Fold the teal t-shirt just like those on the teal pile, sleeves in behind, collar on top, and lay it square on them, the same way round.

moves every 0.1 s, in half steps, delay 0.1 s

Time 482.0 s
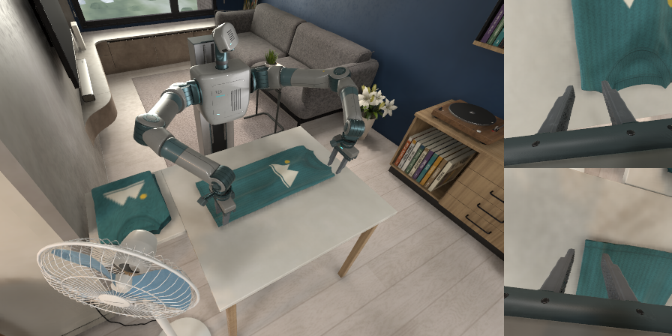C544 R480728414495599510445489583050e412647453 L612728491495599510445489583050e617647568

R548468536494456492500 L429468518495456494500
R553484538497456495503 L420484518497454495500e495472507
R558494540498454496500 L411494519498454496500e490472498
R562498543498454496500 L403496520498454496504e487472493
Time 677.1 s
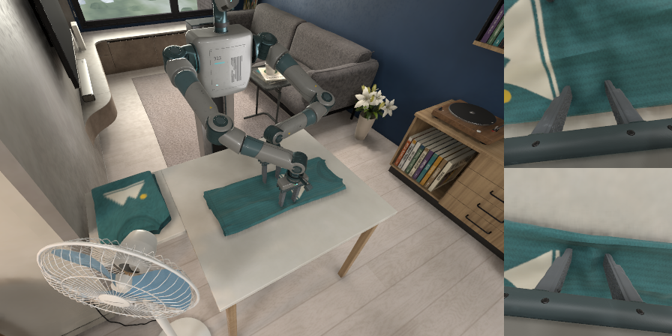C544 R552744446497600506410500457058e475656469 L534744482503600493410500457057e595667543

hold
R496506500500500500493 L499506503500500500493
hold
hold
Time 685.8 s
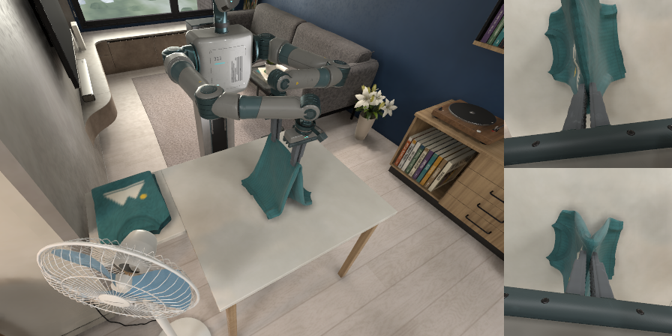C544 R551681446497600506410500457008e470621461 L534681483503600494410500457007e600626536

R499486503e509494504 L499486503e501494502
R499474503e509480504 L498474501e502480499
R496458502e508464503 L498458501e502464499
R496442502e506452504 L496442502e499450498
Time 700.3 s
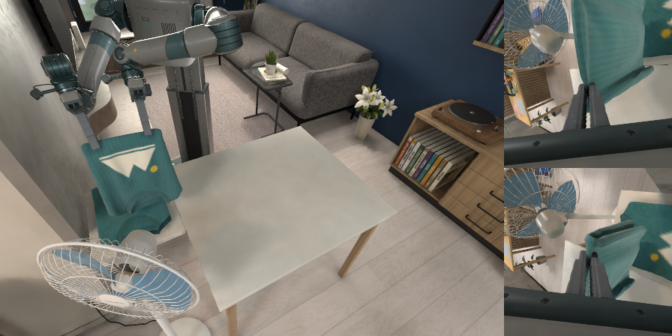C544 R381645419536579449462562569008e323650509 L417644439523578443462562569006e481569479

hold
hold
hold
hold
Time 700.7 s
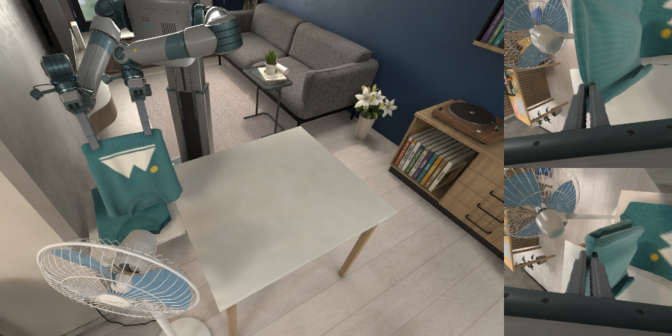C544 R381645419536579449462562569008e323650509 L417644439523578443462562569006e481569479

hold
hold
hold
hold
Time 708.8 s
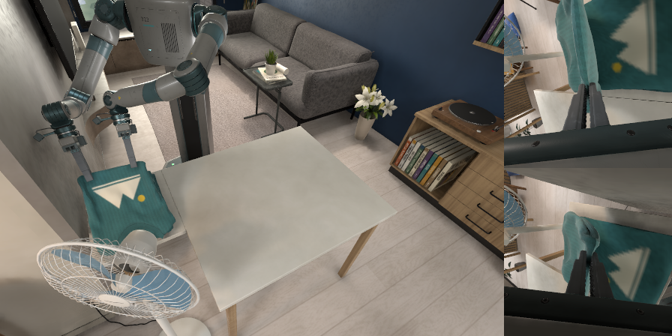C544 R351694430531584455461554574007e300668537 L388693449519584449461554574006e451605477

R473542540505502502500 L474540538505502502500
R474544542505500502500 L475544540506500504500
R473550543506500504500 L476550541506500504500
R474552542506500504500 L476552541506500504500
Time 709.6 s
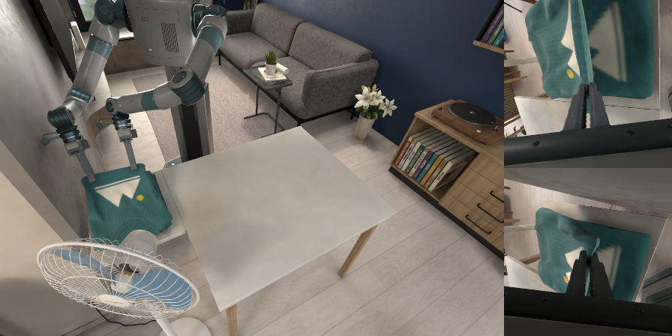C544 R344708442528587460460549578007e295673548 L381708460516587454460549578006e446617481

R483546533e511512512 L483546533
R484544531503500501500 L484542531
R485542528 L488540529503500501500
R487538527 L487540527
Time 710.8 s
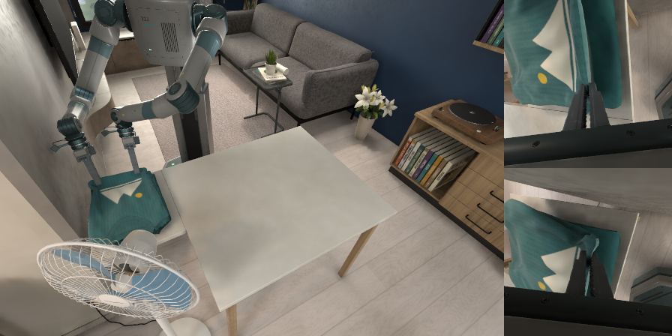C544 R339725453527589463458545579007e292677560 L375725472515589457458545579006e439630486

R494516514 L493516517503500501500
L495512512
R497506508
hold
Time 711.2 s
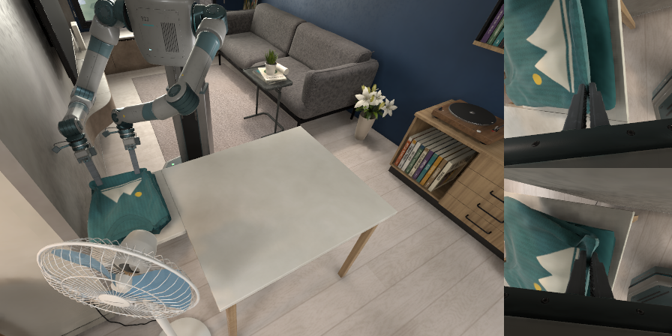C544 R338728455527589464458544579007e292677562 L374728474514589458458544579006e438632488

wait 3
R497502504 L497502504
R495504503e520504481 L496502505
hold
L497502504
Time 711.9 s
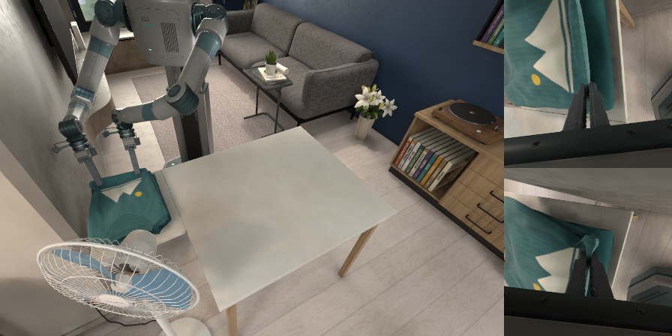C544 R338729455527589464458544579007e292677562 L374729474514589458458544579006e438632488

hold
hold
R500502504500498500500 L500502504500498500500
R502502504 L501502506500496500500
R505502504500496500500 L502502508
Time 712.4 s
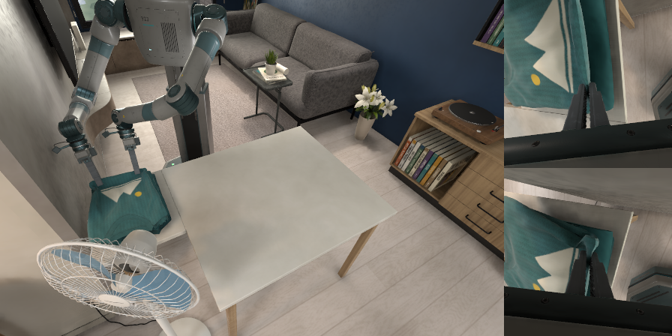C544 R338729455527589464458544579007e292678562 L374729474515589458458544579006e438633488

R505502504 L500502509497496499500
R505502504497496499500 L500504509
R502504504 L500504509497496499500
R500506504 L499504507e502500499
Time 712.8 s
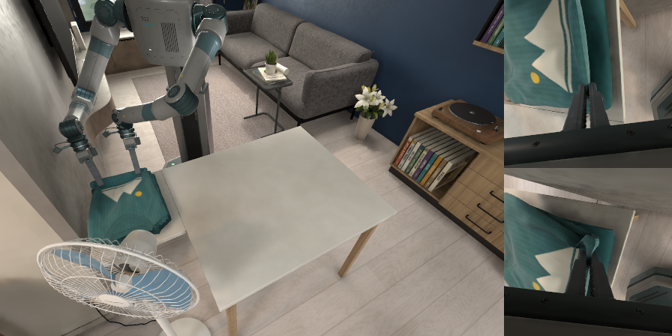C544 R339729455528589464456545578007e292678562 L374729475516589457456545578006e437633488

R499506503496498497500 L499506507497498499500
R499506503 L498506505496500497500
R498508505496500497500 L498508505
R498508505496500497500 L498508505496500497500
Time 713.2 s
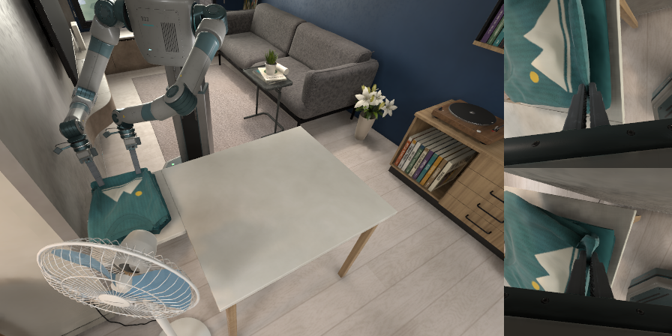C544 R339730455529588463456547577007e292678564 L375730476517588456456547577006e436634489

R498510505496500497500 L499508507
L498508505
L498506505499500498500
hold
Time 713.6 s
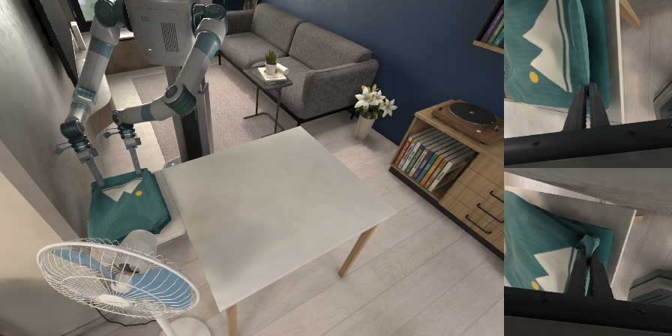C544 R339731456530587462456548576008e292678565 L374731476517587454456548576006e435634490

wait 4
L499500503
hold
R499502503500500500514 L499500503500498500515
R497500504 L499500503
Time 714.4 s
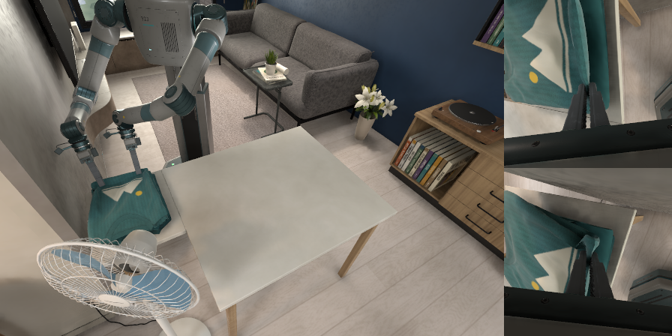C544 R339731456530587461456549576008e292679565 L374731476518587454457549576006e434635490

R498498505500500500523 L497498504500500500516
R495492507 L496492506
R494486510500500500506 L494486510500500500506
R491478513 L492478515
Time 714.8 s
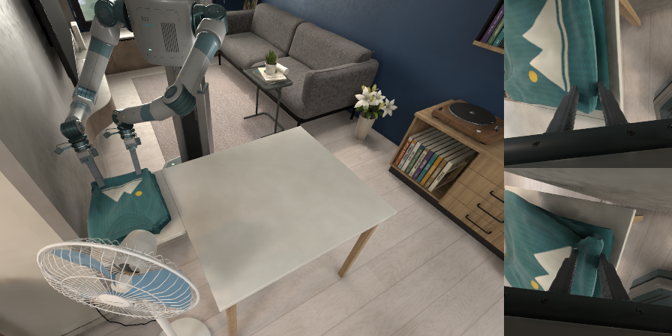C544 R339731456530587462456548576036e292678566 L374731476518587454456549576036e434635490

R489468519500500500506 L489468519500500500506
R485456523 L487454522
R486444525503500501504 L486442525503500501504
R495440521506500504500e498488470 L495438521505500502500e520464478
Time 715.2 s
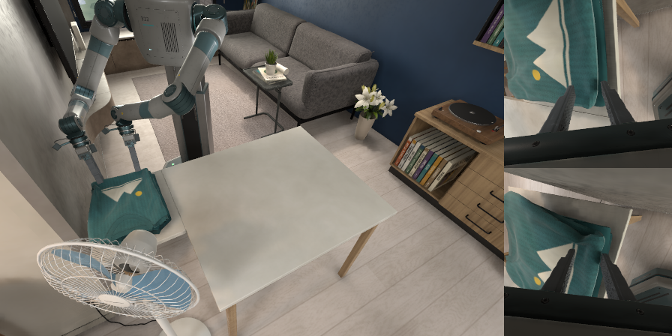C544 R337726458530587462456548576048e289677567 L373726479518587454456548576048e434633489

R505438513507500505504 L507438514508498503504e534460474
R515442503508500507500 L518442504511498504500e548460471
R521444498508500507504 L525444501511498504504e554458470
R525446496508502507500 L529446499511500504500e560462472
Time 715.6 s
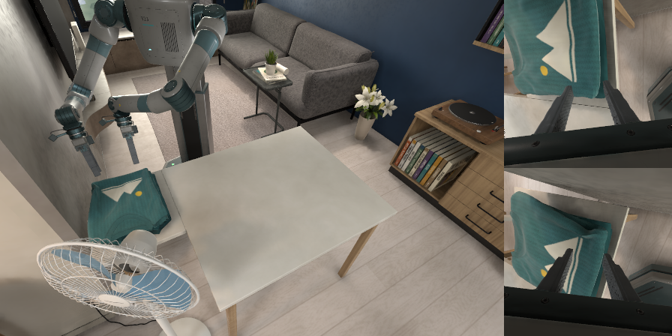C544 R338716461528589464455545577056e287675564 L373716481517589458455545577056e436627486

R526448494508502507504 L529448496510500502504
R528448493507500505500 L531450495510500502500
R530450489507500505504 L534452492508498503504
R531454486509500504500 L539454489508498503500
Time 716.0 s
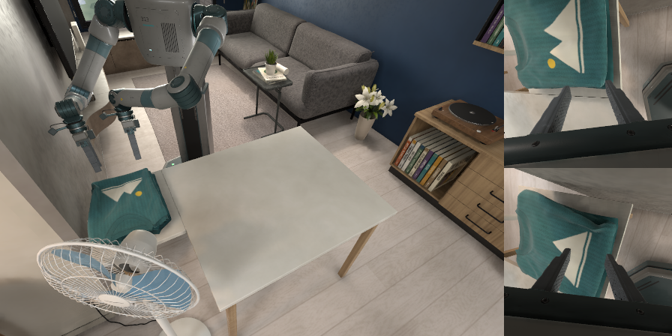C544 R342707459524592468454540579064e289673556 L378707480515592463454540580064e443621482

R536454482509500504503 L542454485508500503503
R538454478509500504500e540468410 L545454482508500503500
R541454475507500505504e532456408 L547454478508500503504
R544456471507500505500e525444404 L552456474508500503500
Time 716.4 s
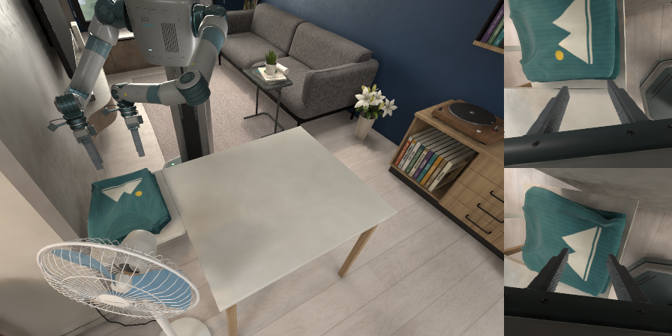C544 R348700456521594472453535581071e293670546 L385700478513594467453535581071e453616479

R545456466507500505504e523436401 L553456473508500503504
R546458463507500505500e523428399 L558458468508500503500
R549458459507500505504e534430400 L559458466509498504504
R550460457506500504500 L563460461508498503500
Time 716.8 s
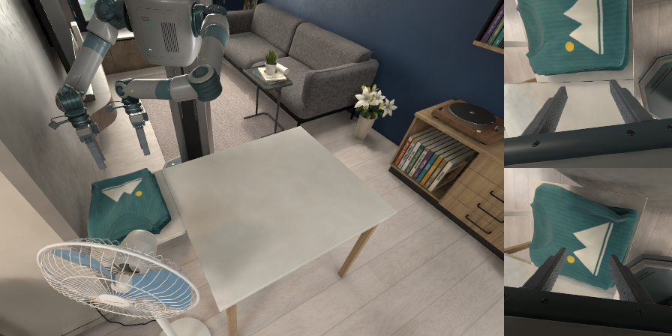C544 R355693451518595476452530583079e295661533 L394693473511595471453531583079e465609478

R554460452506500504503 L564460458508500503503
R558460450506500504500e568438409 L568464457508500503500
R560462447506500504504e573432409 L570462453506500504504
R560464442506502504500 L576466450506500504500
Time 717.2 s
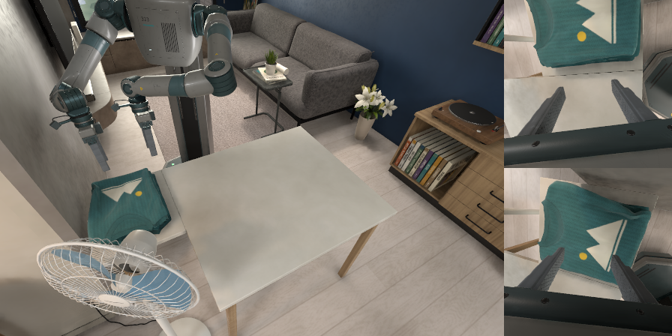C544 R364687443516597480451525584086e301653520 L404686466509597476452526584086e478604478

R559468443506500504500 L572468452506500504500
R544476459 L553476464
hold
hold
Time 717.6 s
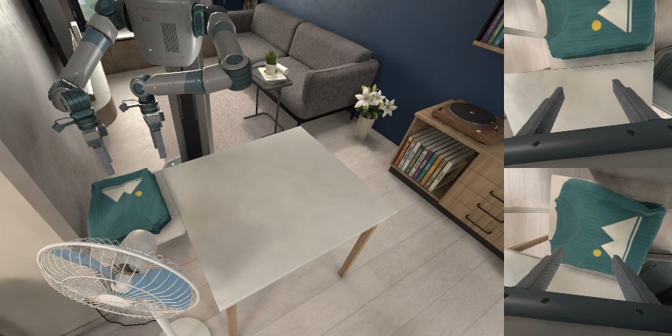C544 R373681434513598484451521585090e310643509 L416681458507598479451521585090e492599480

hold
hold
hold
R492516479497502499491 L490518480499500498491e493510499
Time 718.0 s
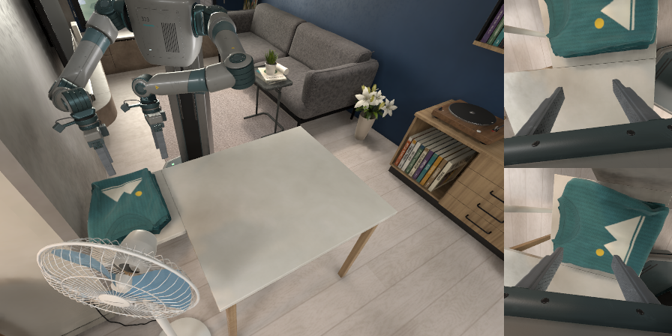C544 R374681433513598484451521585090e312642508 L417680457507598480451521585090e493599480

R482532460495502498482 L481534458496500497482e475518495
R473546442492502497500 L472548440495500496500
R468552438491502496491 L467552436493500495491
R469552439491502496500 L468552438493502495500
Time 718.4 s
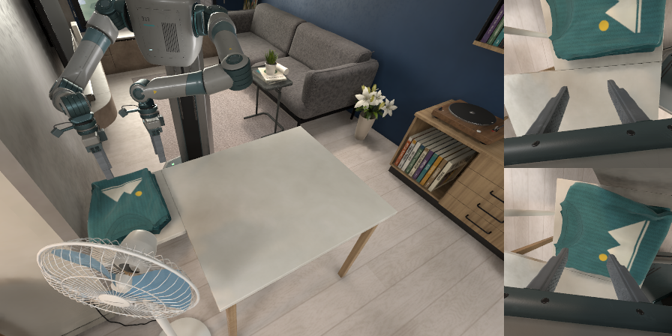C544 R373684428514597482451522585072e312643508 L415684452509597479451523584072e489600480

R472552445492502497491 L472552440493502495490
R476552449492502497500 L476550445494500496500
R477552451493502499490 L476552449494500496491
R479552455492502497500 L478552453494500496500
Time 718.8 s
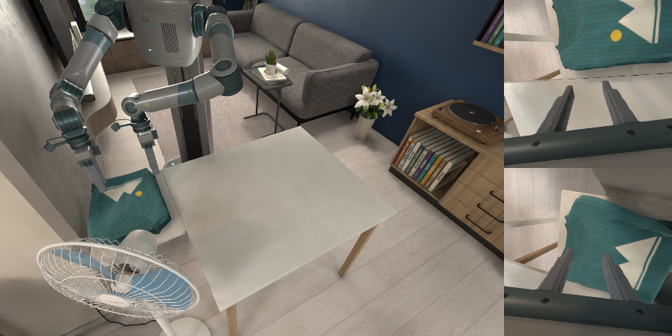C544 R368693418515596478453526584054e313643508 L411693442511596476453526584053e481605478

R482552460495500498491 L478552457494502496491
R483550466495500498500 L483552462
R485550471495500498496 L485552467495502498496
R487550475495502498500 L488552472495500498500e469536505
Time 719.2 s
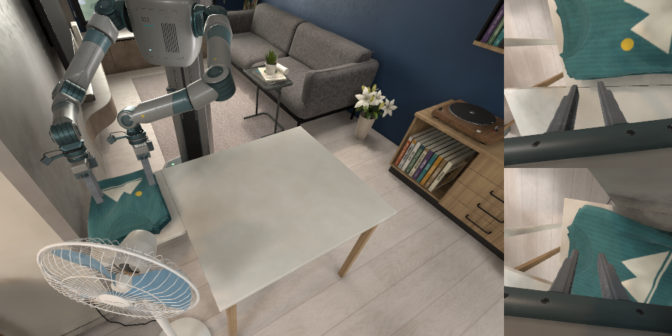C544 R366701411516596476453529583035e316643507 L408701434513596473454530584035e475610478

R491554478495502498496 L490554476495500498496
R492556479495502498500 L491554478495500498500
R491556482495502498496 L492558479496500497495
R490556485 L493558481496502497500
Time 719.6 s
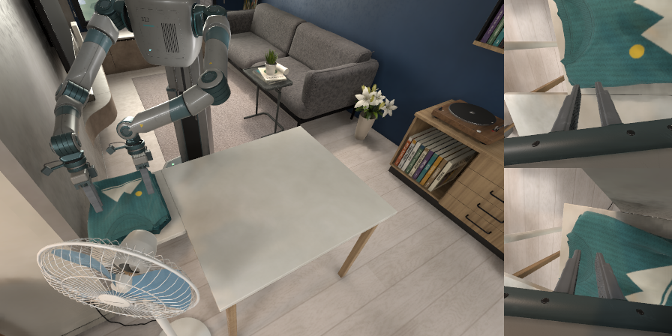C544 R364710406517595473454531583027e319644506 L406710429514595471454532583027e470615479

R494554488496500497495 L494556483497502499496
R495552491 L493554486497502499500
R495550494497500499496 L495552489497500499496
R496544497 L496546493497500499500
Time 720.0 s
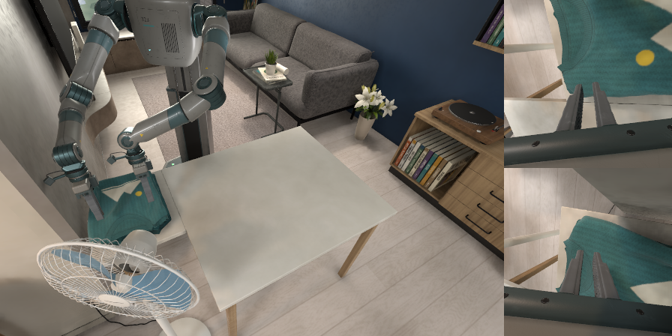C544 R363719403518594472454533583018e323645506 L405719426515594470455533583018e465620480

R496538500497502499500 L496540497
R496530505 L497534499
R497526508 L498530501
R498522510 L499526503e484522508
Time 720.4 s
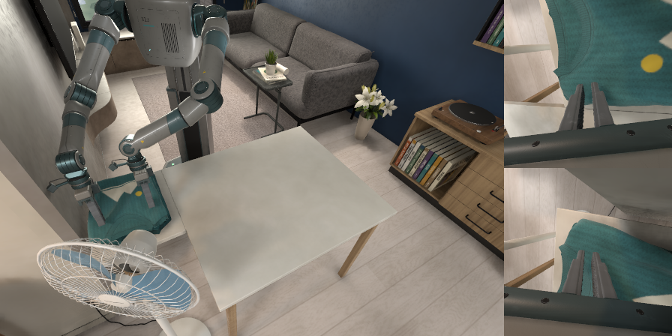C544 R363726401518594471455534583014e327645505 L405726424515594469455534583014e463625482

R498520510 L497524504e484518508
R496516511 L497520504
R499512512 L497518504
R499510512 L497514504
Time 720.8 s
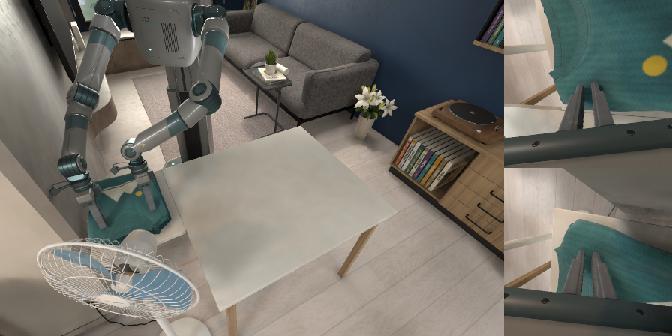C544 R362730401518594471455534583014e330645505 L405730424515594469455534582014e461627482

R500506513 L500512504
hold
hold
R497500513 L499506503
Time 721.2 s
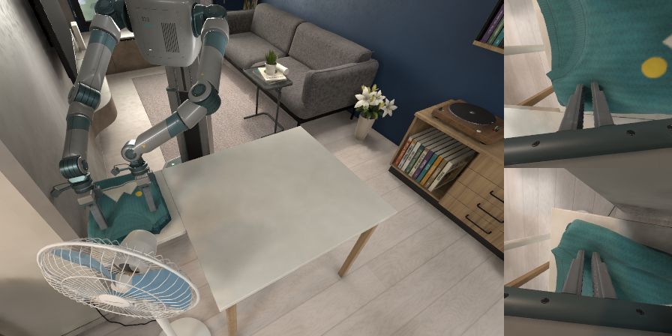C544 R363731401518594471455534583014e331645505 L405731424515594469455534582014e460628483

hold
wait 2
R500500513502498499500 L500506504
R502500513 L501506506500498500500
R505500513 L505506509
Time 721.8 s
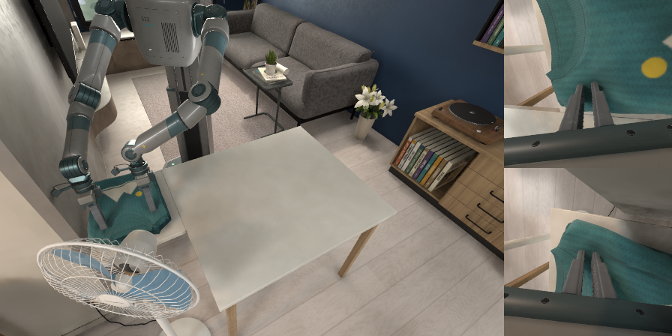C544 R363732401518594471455534582014e332645504 L405731424515594469455534582013e460628483

R507498514500496500500 L505506511500496500500
R510498515 L506506512500496500500
R513498516499494498500 L507506514500494500500
R514498518 L510506515
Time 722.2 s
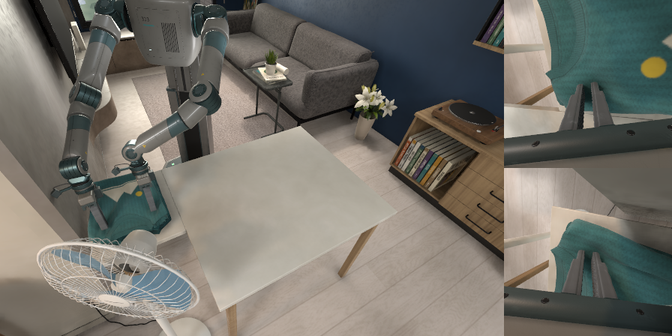C544 R363732401518594472453533582014e334643503 L405731425515594469454535582013e461628483

R514498518499496498500 L510506515502494499500
R514498518499496498500 L510506515
R511498517499496498500 L509506513501496497500
R511498517499496498500 L507506514501496497500
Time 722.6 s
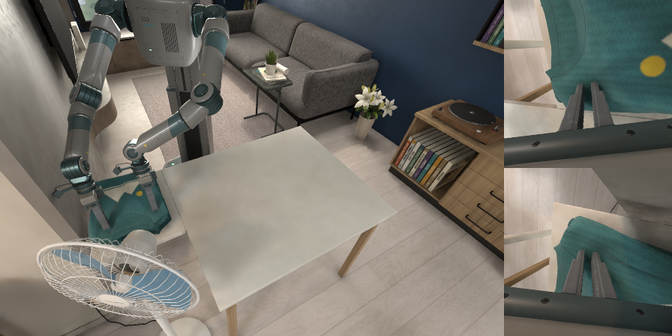C544 R365732402519594472451534581014e334644504 L406731426515594469451534580013e462628483

R511498517499496498500 L506504512
L505504511
hold
hold
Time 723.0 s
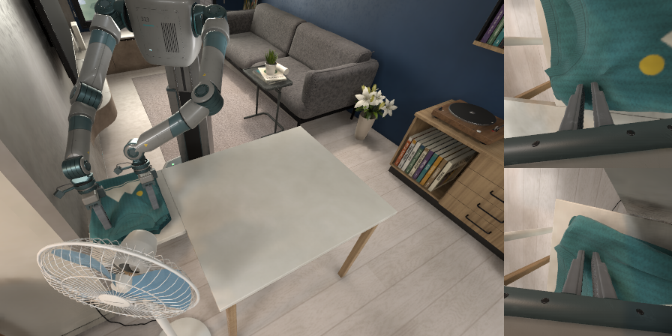C544 R366732402519594472450534579014e334644504 L407731427516594469450535579013e463628483

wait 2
R504498516
R506498517 L504506507
R509498518 L506506508
R511498517
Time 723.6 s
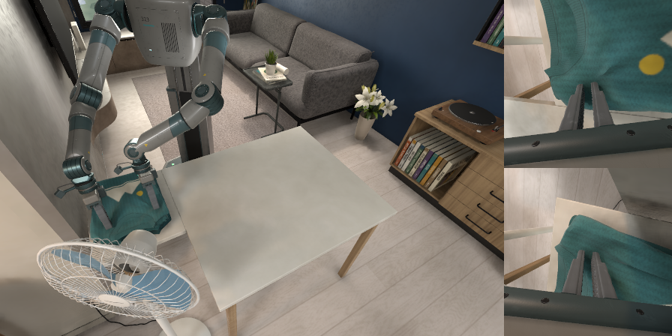C544 R367732402520594472449534579014e334644504 L407731427516594469450535579013e463628483

R512500519 L509504509
R514500518 L507504510
R514500518 L509504509
R514500518 L506504508
